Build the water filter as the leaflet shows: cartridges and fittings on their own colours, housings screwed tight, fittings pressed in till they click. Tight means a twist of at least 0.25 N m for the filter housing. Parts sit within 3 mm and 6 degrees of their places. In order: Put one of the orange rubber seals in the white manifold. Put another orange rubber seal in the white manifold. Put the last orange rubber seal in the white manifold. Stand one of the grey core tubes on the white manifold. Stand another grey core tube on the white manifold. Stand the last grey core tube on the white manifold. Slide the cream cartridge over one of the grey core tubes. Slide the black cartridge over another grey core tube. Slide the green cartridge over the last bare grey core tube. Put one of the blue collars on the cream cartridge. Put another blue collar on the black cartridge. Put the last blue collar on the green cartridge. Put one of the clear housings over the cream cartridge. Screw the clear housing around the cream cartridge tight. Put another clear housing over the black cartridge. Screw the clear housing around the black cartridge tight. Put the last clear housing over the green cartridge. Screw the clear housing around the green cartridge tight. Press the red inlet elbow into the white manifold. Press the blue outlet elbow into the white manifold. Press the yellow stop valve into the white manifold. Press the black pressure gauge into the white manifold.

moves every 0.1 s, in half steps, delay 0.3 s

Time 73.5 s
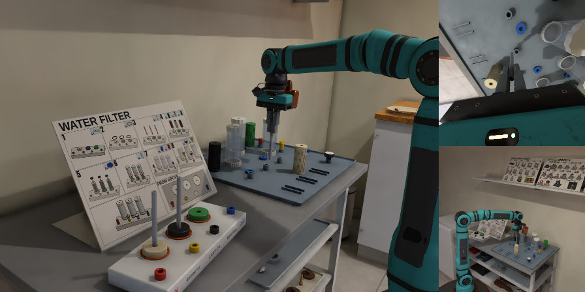C517 R547578558501600501420500560010

R428490368498478501500
R428490368499478503500
R428490368499478503500
R428490368498478501500
R426492369498478501500
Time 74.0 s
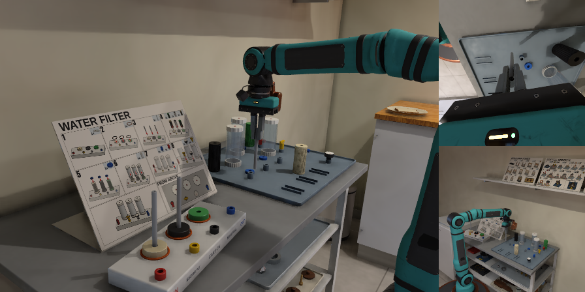C517 R531577528501600501411501546010

R426490369498478501500
R428490368498480501500
R428490368498482501500
R426492369496484502500
R426492369496486502500
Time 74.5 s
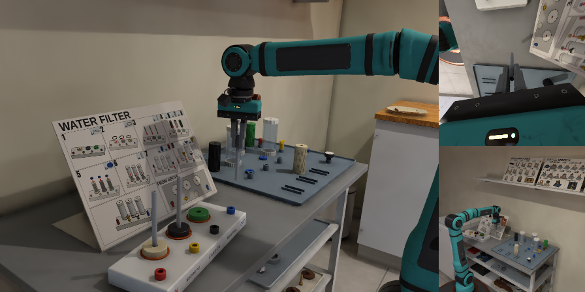C517 R515575498501600501405501531010

R428492373498488501500
R436498382
R444504398498496501500
R460512428
R475516456
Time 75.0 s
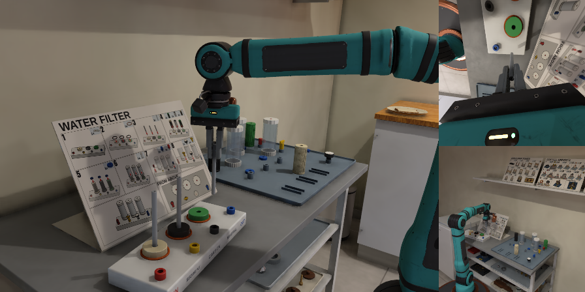C517 R499574469501600501402501520010

R491512480
hold
hold
hold
hold
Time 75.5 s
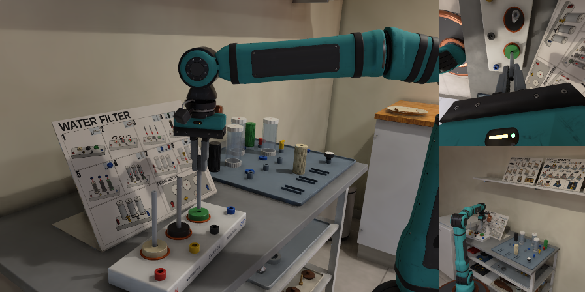C517 R492576456501600501402501518010

hold
R503498501
R503498503
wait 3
R502504499
R502510499
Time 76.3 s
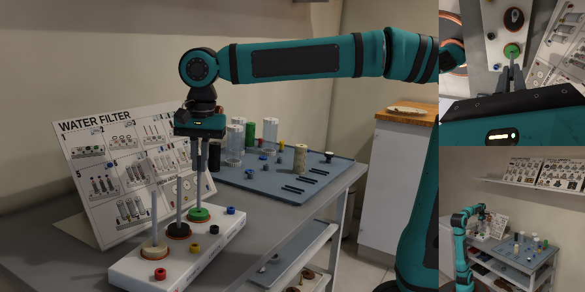C517 R492577456501600500402501519010

R503518501
R503520501
R503522501
R502520499
R502512499
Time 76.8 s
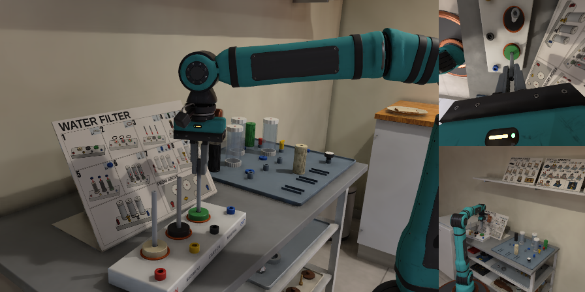C517 R492579456501600500402501519010

R502504499
hold
hold
R503498501500500500514
hold
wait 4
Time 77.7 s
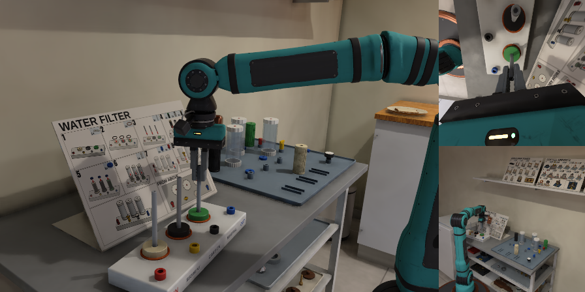C517 R492582456501600500402501519010

hold
R502498499
R502490499
R502478499
R503456501
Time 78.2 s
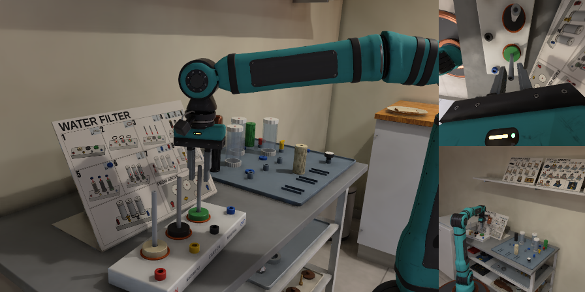C517 R492583456501600500402501519024

R503434501
R517426518501500502535
R543432551
R572454584500502500500
R588482605500506500500
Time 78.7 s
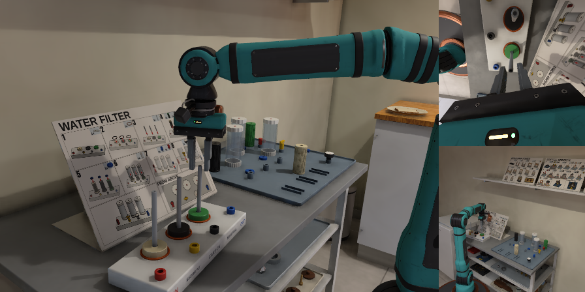C517 R492574456501600500402501519024

R594506613500510500500
R598516616500514500500
R599518617502518499500
R599518617502522499500
R599520617502524499500
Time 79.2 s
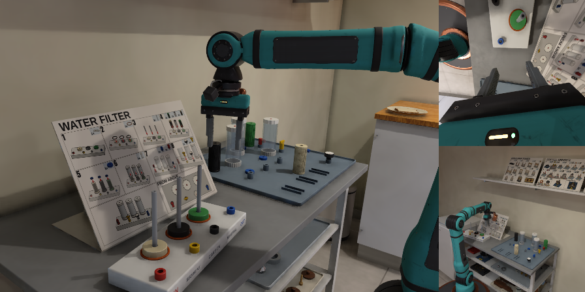C517 R508568477500600500403500522059

R599520617502526499500
R599520617502526499500
R599520617504526498500
R599520617503526497500
R598520616503526497500
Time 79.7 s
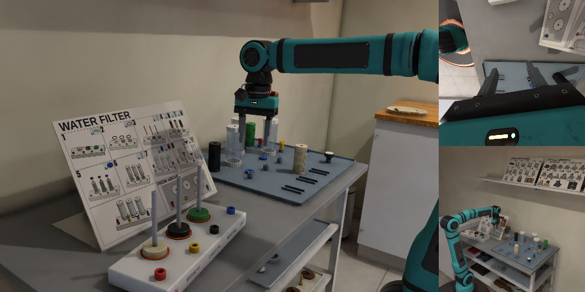C517 R529573504499600499408500539059

R598520616501524497500
R598520616502522499500
R599520617502518499500
R599522617504516498500
R593524611503512497500
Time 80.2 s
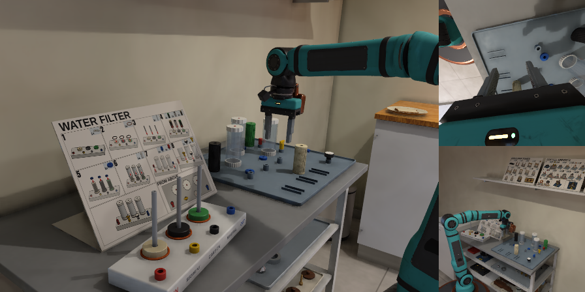C517 R551577530500600499418500557059

R584526600501508497500
R565528578502504499500
R543528551502502499500
R523522525
hold
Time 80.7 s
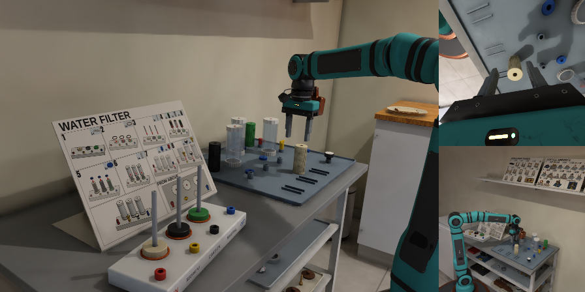C517 R571583556500600499424500565059

hold
R501498497
hold
hold
hold
hold
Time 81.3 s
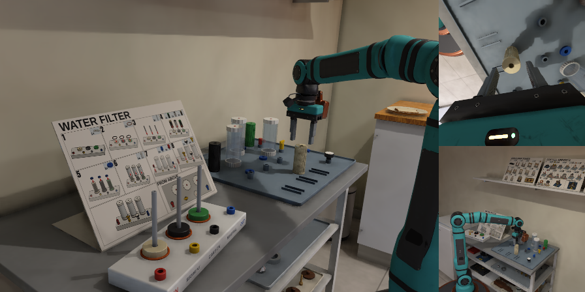C517 R575586561500600500424500565059

R500498496
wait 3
R501506497
R501518497
R501536497
R501546497
R501542497
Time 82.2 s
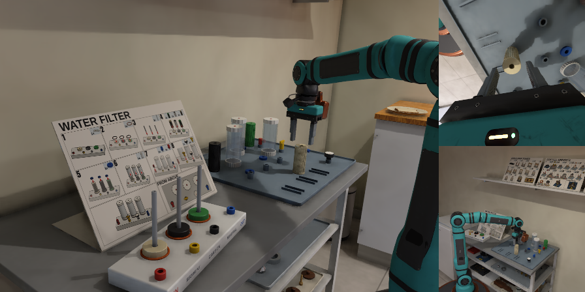C517 R575587561500600500424500565059

R501530497
R502514499
hold
hold
R501496497500500500478
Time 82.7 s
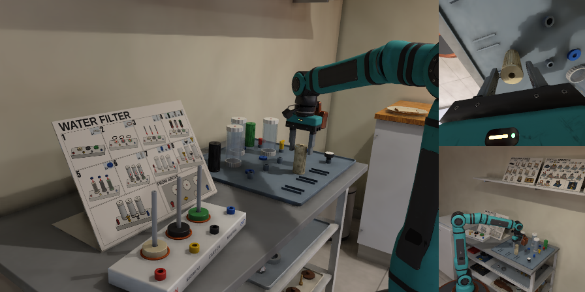C517 R575596561500600500424500565059

hold
hold
R499498498
hold
R499490498
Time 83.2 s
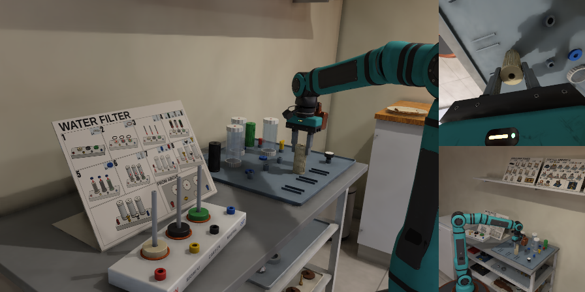C517 R575596561500600500424500565042

R501478497
R501460497
R501448497
R501450497
R501464497
R501480497
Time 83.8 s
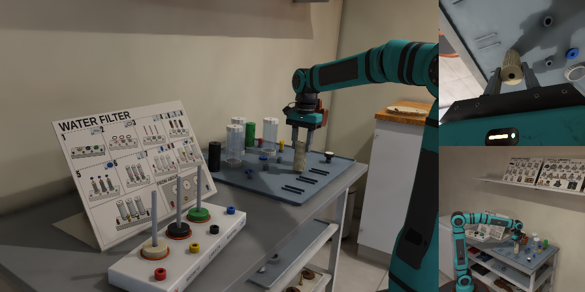C517 R575592561500600500424500565042

hold
hold
hold
R497482495
R491468486
R474448463
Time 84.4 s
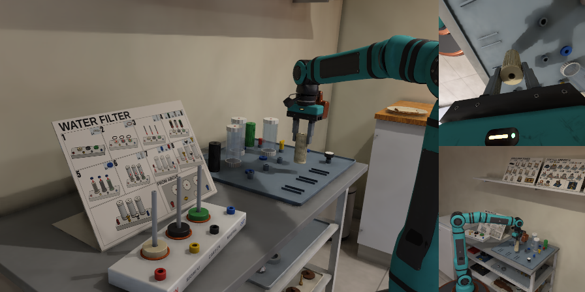C517 R575587561500600500424500565042

R456436439500498500500
R436434409500494500500
R423440390500492500500
R413450379500488500500
R409456375498486501500
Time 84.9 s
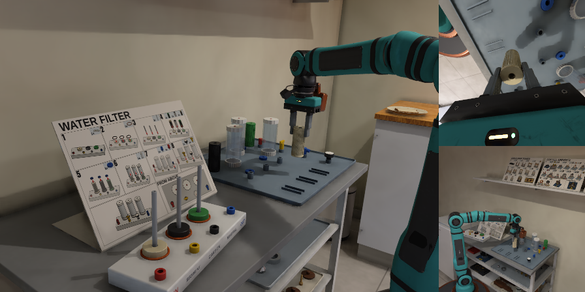C517 R570577553501600500424500565042

R409464375499482503500
R408466373499482503500
R408468373499480503500
R408468373498478501500
R408470373496474502500
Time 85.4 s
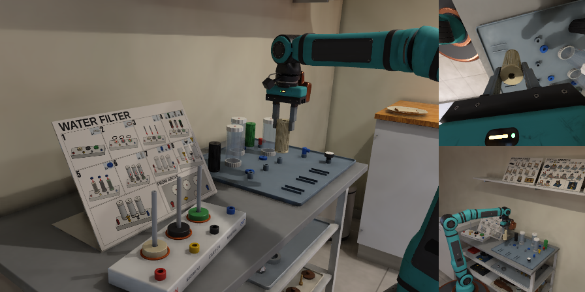C517 R550567526501600501417500556042

R408470373496474502500
R408470373496474502500
R408470373498474501500
R408470373498474501500
R407470371498474501500
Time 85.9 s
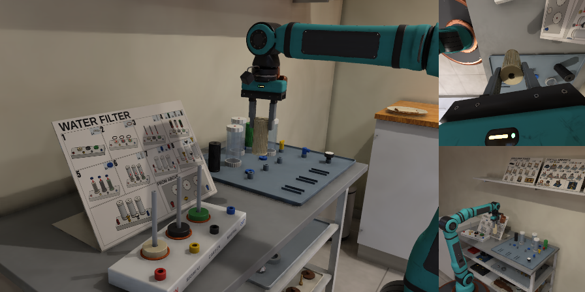C517 R530560498501600501408501540042

R407470371498474501500
R408470373498476501500
R408470373496478502500
R406470374496480502500
R405472372496480502500
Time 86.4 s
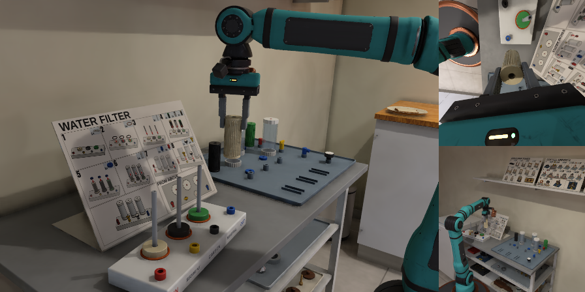C517 R509554469501600501402501521042

R407474371498482501500
R407482371498486501500
R408490373498490501500
R415506383498492501500
R428520401
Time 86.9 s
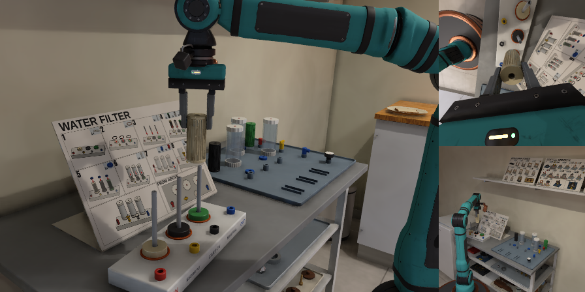C517 R488548440501600501400501506042

R452530434
R475532465
R491522486
hold
hold
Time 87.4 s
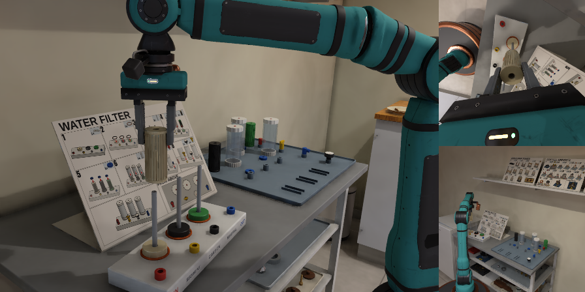C517 R472551418501600501400501501042

hold
hold
hold
R505496502
R506496504
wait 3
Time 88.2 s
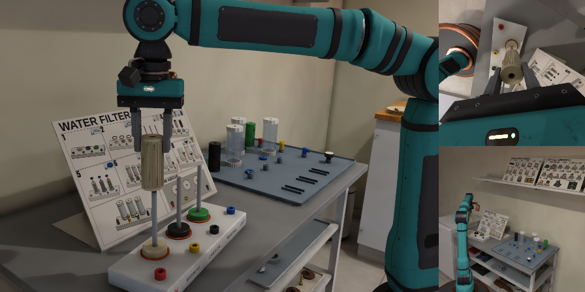C517 R471553417500600500400500501042

R503504501
R504512500
R504516500
R504518500
R503526501
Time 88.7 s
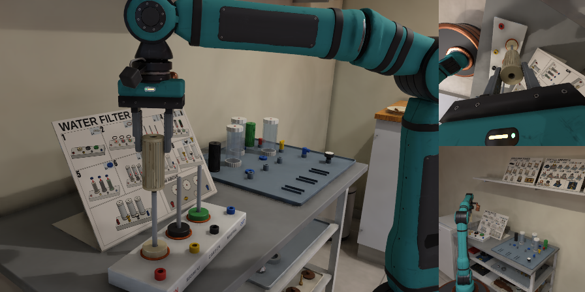C517 R472554417500600500400500501042

R503540501
R502558499
R502572499
R503580501
R503580501
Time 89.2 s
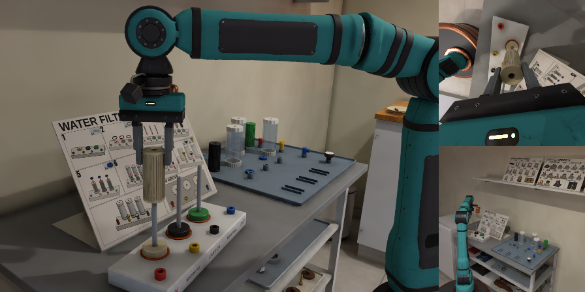C517 R472561417500600500400500501042

R504576500
R504566500
R503548501
R503528501
R503512501
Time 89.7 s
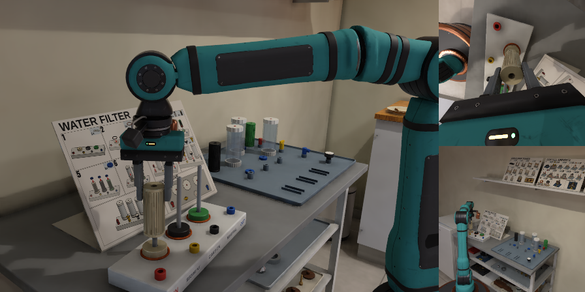C517 R472579417501600500400501501042

hold
hold
R503498501500500500515
R503498501500500500514
hold
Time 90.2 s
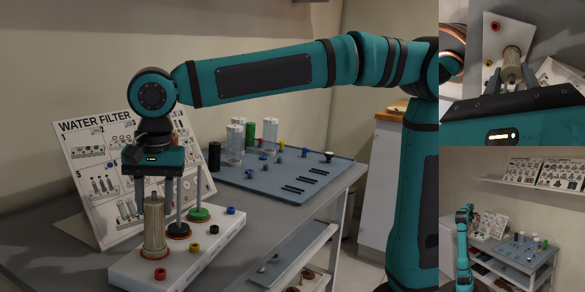C517 R472585417500600500400500501042

hold
R502496499
R502484499
R502468499
R503442501
R505422506500500500506
R511416537500498500500
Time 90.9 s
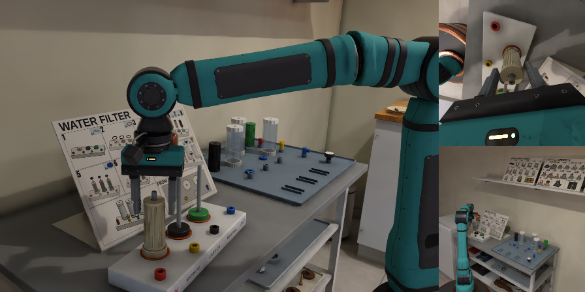C517 R472585417501600500400501501056

R519420575500494500500
R526438614500488500497
R532456635500480500500
R534472645500470500500
R536480649500462500500
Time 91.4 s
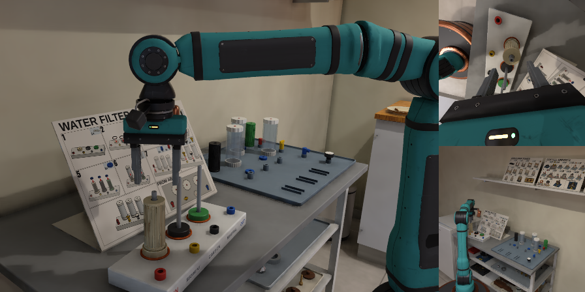C517 R473569423500600500400500500062

R535486651503454501500
R535488651503448501500
R535490651503442501500
R535490651503440501500
R535490651503436501500
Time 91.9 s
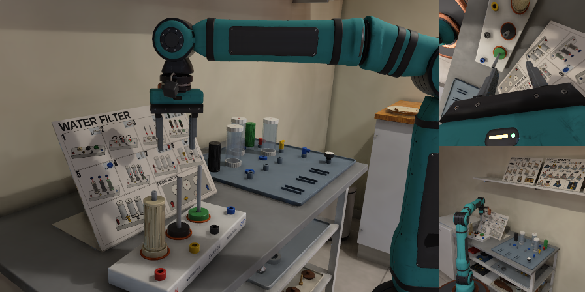C517 R479562455500600499403500476059

R537488651502434499500
R537490651502432499500
R535490651502434499500
R535492651503436501500
R535492651502438499500
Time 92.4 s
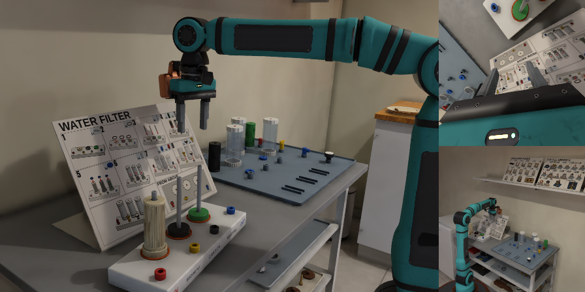C517 R486560489500600500425500434059

R535496651502442499500
R532504650502446499500
R533518648501452502500
R531532644501458502500
R530562632502468499500
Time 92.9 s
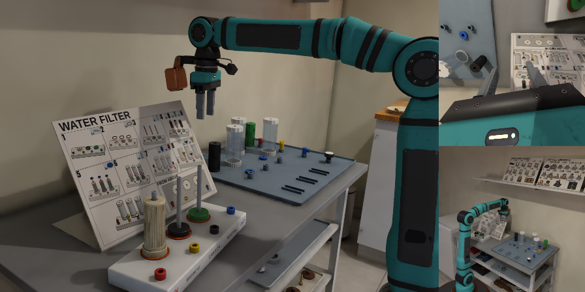C517 R493558523500600500466500406059

R525584612502476499500
R517604574502486499500
R510606540
R505586511502498499500
R503558501
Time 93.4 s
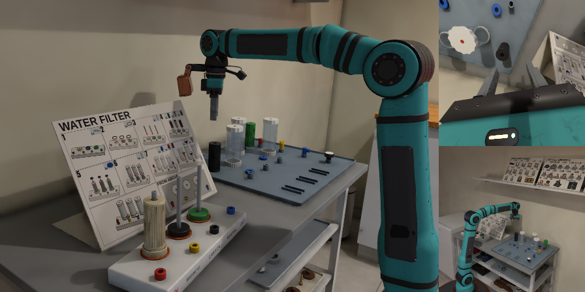C517 R500568555499600499496499400059

R501528497
hold
hold
hold
hold
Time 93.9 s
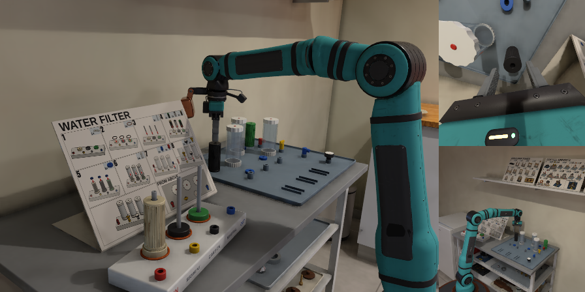C517 R501586560500600500499500400059

hold
R500498496
hold
R498498496
hold
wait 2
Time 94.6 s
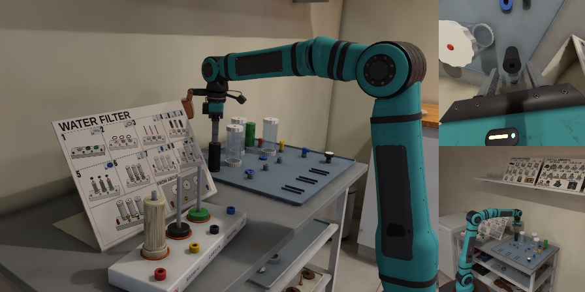C517 R501586560500600500499500400059

R501506497
R501518497
R501538497
R501548497
R501542497
R502528499
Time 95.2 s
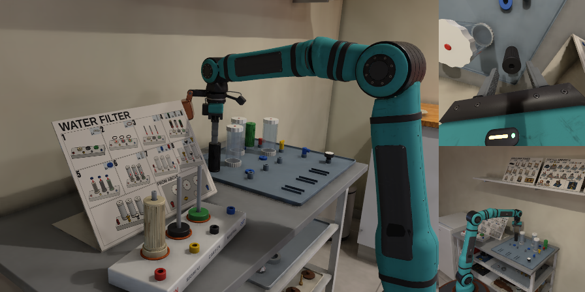C517 R500588559500600500499500400059

R502512499
hold
hold
R501498497500500500478
hold
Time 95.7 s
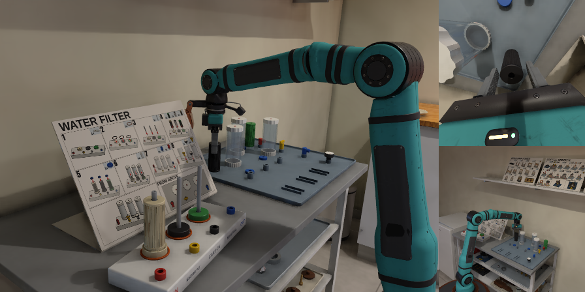C517 R501596559500600500499500400059

hold
hold
hold
R501490497
R501478497
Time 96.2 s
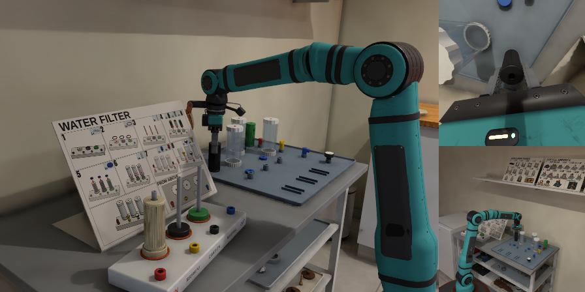C517 R501597559500600500499500400042

R501460497
R500448500
R500450500
R502464499
R501480497
R501490497
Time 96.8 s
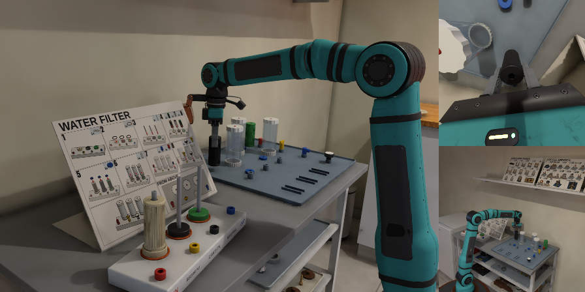C517 R500590559500600500499500400042

hold
hold
R502482499
R501464497
R501430493
R499402483
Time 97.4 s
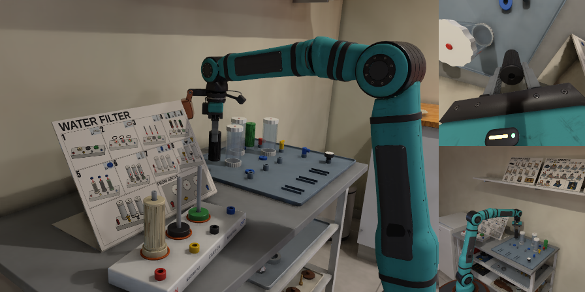C517 R500587559500600500499500400042

R493384452500496500500
R487386420500494500500
R482404385500492500500
R479428364500490500500
R478450352500488500500
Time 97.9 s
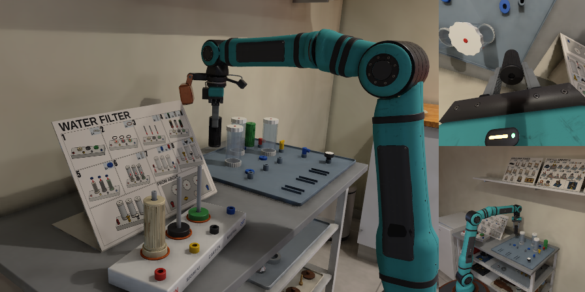C517 R500571557500600500499500400042

R475466346500486500500
R474476344498486501500
R476484344498484501500
R476488344498482501500
R476490344498482501500
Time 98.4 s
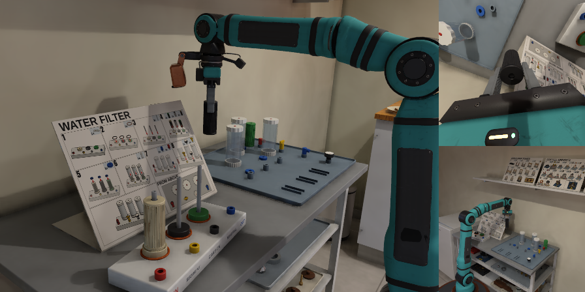C517 R496555527500600501508501400042

R473490343498482501500
R474492344498484501500
R476492344498486501500
R476492344498486501500
R475492342498488501500
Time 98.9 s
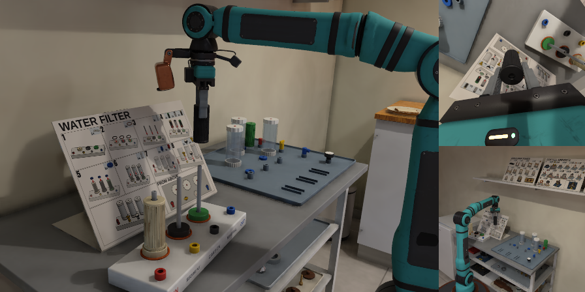C517 R490552492500600501521501402042

R474496344497490499500
R477500356497492499500
R481504374
R488508407
R493512442
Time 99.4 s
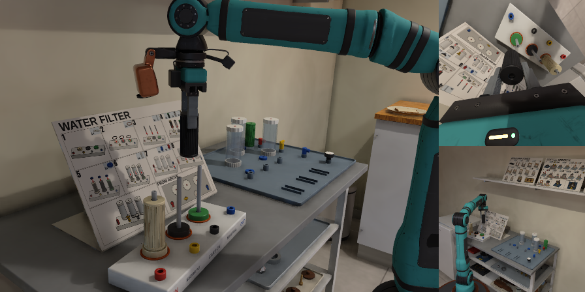C517 R484551456500600501531501405042

R496510473498500501500
hold
hold
hold
hold
